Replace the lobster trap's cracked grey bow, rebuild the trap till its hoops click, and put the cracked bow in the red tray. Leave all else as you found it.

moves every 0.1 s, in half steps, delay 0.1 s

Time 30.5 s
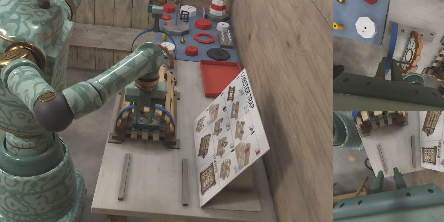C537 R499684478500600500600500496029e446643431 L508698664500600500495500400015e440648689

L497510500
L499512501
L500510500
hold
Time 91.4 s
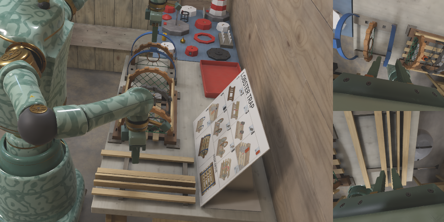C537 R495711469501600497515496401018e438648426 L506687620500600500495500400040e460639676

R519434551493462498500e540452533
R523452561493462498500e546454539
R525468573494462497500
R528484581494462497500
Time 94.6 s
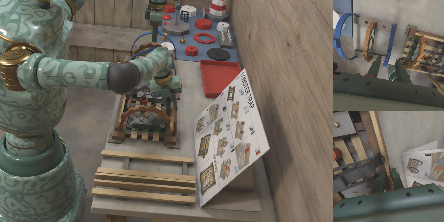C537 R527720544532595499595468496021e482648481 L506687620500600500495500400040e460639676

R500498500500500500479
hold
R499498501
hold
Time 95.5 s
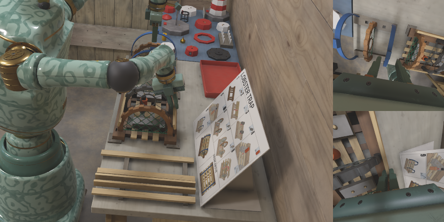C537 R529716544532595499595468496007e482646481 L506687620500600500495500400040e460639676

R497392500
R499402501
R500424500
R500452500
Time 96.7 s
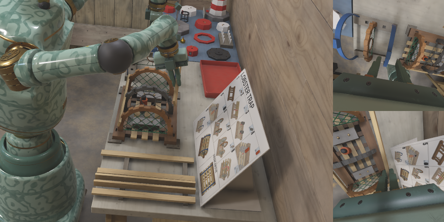C537 R527690539530595497594470486007e477630478 L506687620500600500495500400040e460639676

R464502437501536510500
R464504437503538509500
R464504437501538507500
R463502436501536507500
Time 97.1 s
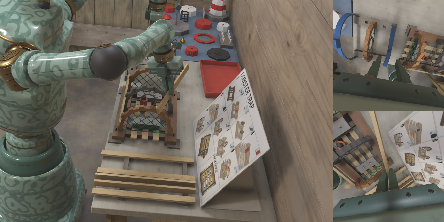C537 R520691526523597491589475461007e473630469 L506687620500600500495500400040e460639676

R463502436503536509500
R463502438504538510500
R463504438504538507500
R466502439504536507500
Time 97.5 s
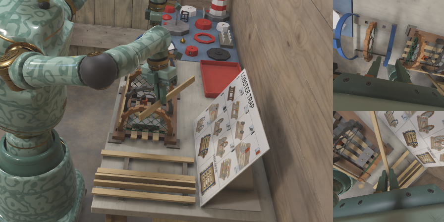C537 R513691513515598489577481439007e468630459 L506687620500600500495500400040e460639676

R464502437506536506500
R466502439506536506500
R464502440506536506500
R464504440506536506500
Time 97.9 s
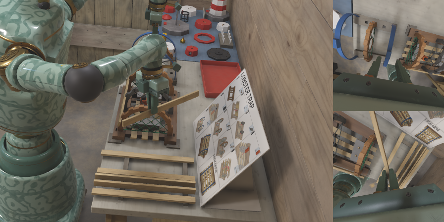C537 R505692500508599490559487420007e461632447 L506687620500600500495500400040e460639676

R466508441504538504500
R467514443506538503500
R470526448506536503500
R474544456507536504500
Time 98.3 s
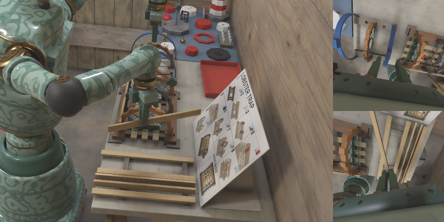C537 R499695488504600493535492407007e452636437 L506687620500600500495500400040e460639676

R479568467506534503500
R486588477506532500500
R490600484506532500500
R493602490506530500500
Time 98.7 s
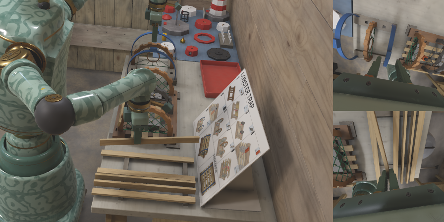C537 R495710481500600497511497401007e446645431 L506687620500600500495500400040e460639676

R496586493504522499500
R496566496504516499500e499526496
R497546497
R499534499
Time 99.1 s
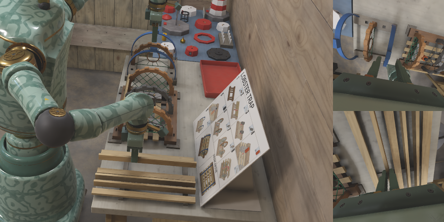C537 R494727480500600500496500400007e446654429 L506687620500600500495500400040e460639676

R500528500
R499526501
R499516501
hold
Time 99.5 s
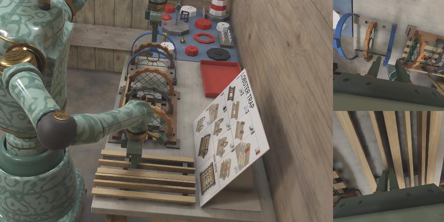C537 R494733480500600500496500400007e447656430 L506686620500600500495500400040e460639676

hold
hold
R499500499500502500511
hold
hold
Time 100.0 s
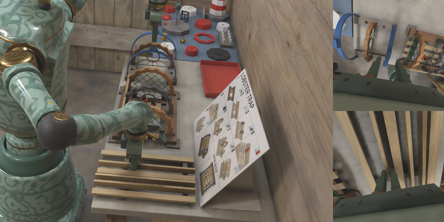C537 R494734480500600500495500400018e447657429 L506687620500600500495500400040e460639676

hold
R499486501
R499464501500498500500
R500436506503490500500
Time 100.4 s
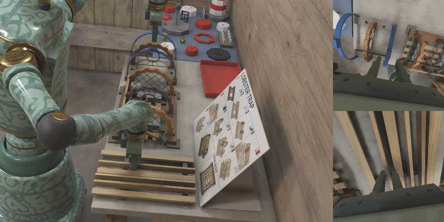C537 R494732480500600500495500400018e447657429 L506687620500600500495500400040e460639676

R498414513504478501500
R495404521504470501500
R497398525507466502500
R494404531508462503500
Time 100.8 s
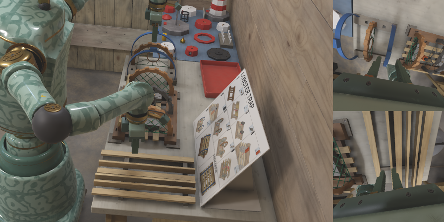C537 R494714483500600503511503401018e445650429 L506687620500600500495500400040e460639676

R492418538508462503500e512460516
R492436547506462503500e521460522
R493452556506462503500
R492468563507462504500
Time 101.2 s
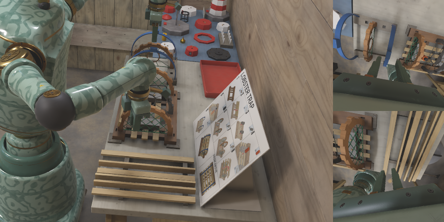C537 R492698491497600507538508408018e447642431 L506686620500600500495500400040e460639676

R490482568508462506500
R489490572507462504503
R489496575507462504500
R487498576507464504500
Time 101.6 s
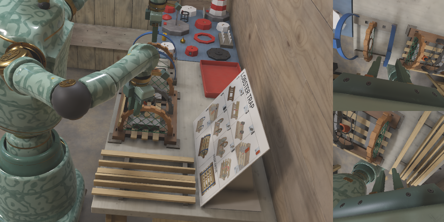C537 R490695506491599510562514422021e455639438 L506687620500600500495500400040e460639676

R490500576507464504500
R490498576507462504500
R487498576506462506500
R487498576506462506500
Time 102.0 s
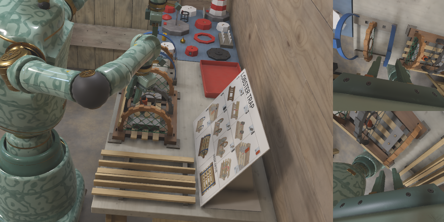C537 R488695522484598511579519442021e465638449 L506687620500600500495500400040e460639676

R489498575506464506500
R487500573506464506500
R486504572504462507500
R487518562504462507500
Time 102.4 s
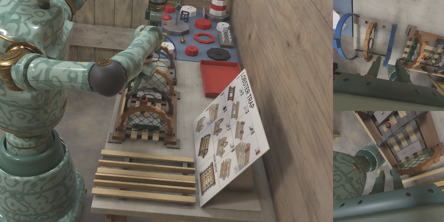C537 R486695537477597508591525466021e474638463 L506687620500600500495500400040e460639676

R488542548503464506500
R488562528503468506500
R488570511501474504500
R487562501501482501500
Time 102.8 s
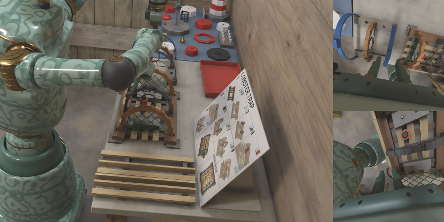C537 R484704546471596503595530490021e479642475 L506687620500600500495500400040e460639676

R489548500
R492530500500498500500
hold
hold
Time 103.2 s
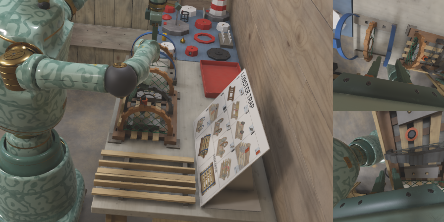C537 R482713546470595501595530496021e481648477 L506687620500600500495500400040e460639676

hold
R490522498
R483542500
R486538500
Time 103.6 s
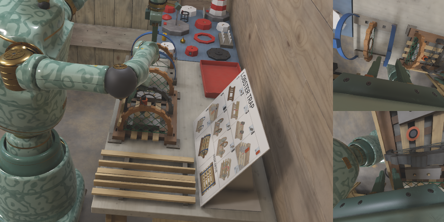C537 R481716546470595501595530496021e481649477 L506687620500600500495500400040e460639676

R494518500
R497506500
hold
hold
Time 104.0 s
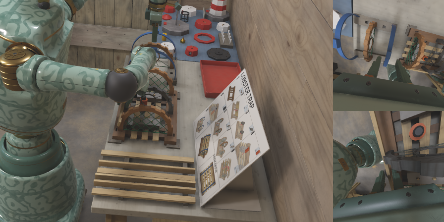C537 R479720546470595501595530496021e481652477 L506687620500600500495500400040e460639676

R500498500500500500479
hold
hold
hold
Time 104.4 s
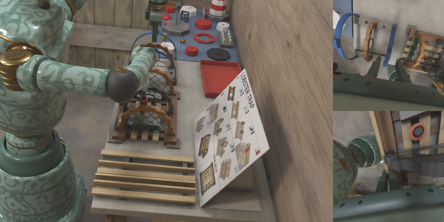C537 R480720546470595501595530496007e481652477 L506687620500600500495500400040e460639676

R497498500
R486488500
R479472501
R484440501
R493414501
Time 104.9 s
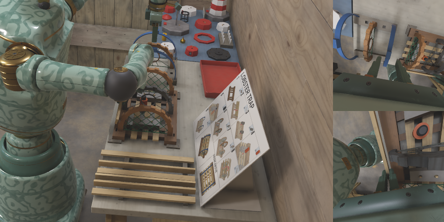C537 R477717546470595501595530496007e481651476 L506687620500600500495500400040e460639676

R497396500
R499394499
R499412499
R500438500
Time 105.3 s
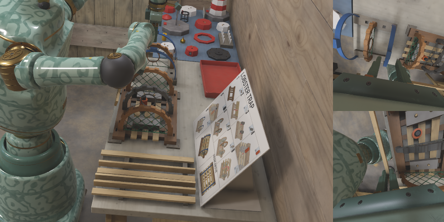C537 R477696546470595502595530496007e479639475 L506687620500600500495500400040e460639676

R500468500
hold
hold
hold
R498498477
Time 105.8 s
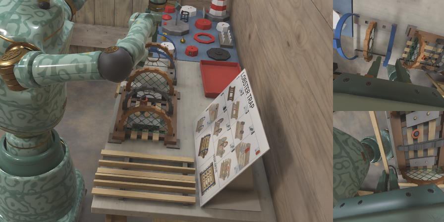C537 R477690546470595501595530496007e477635475 L506687620500600500495500400040e460639676

R497498450 L499498496
R496500424 L498500474
R495500408 L497500448
R495498399 L494500422
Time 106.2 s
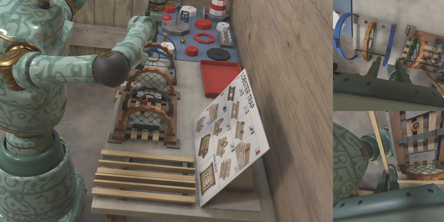C537 R476690537470595502595530496007e474635467 L506687618500600500495500400040e461639675

R494498398 L495500405500500500496
R494498398e441496421 L495502397
R495500399e436496425 L495502394
R495498399e435500432 L495502394
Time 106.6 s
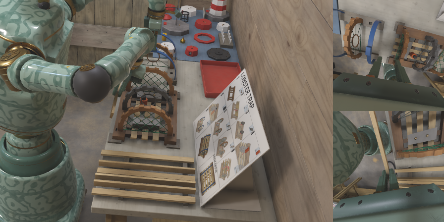C537 R475690517470595502595530496007e464635449 L505687600500600500495500400036e471637663

R495498399e433506436 L495502394
R495498399e430504442 L494502395
R495498405 L494500395
R494498425 L495504397
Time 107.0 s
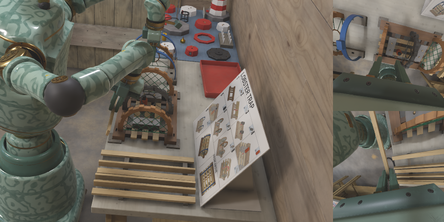C537 R474690496470595502595530496007e449636435 L504688578500600501495501400036e481636646

R497500448 L496510401497500500500
R499500473 L497528428
L498548458
L499554482
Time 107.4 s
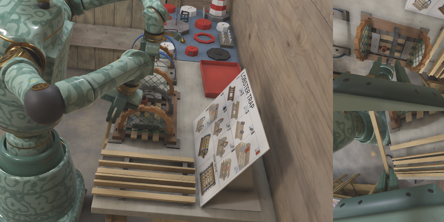C537 R474690484470595502595530496007e441637430 L503690558499600500495500400036e486638629

L500546494499500499500
L500526500
L499508501
hold
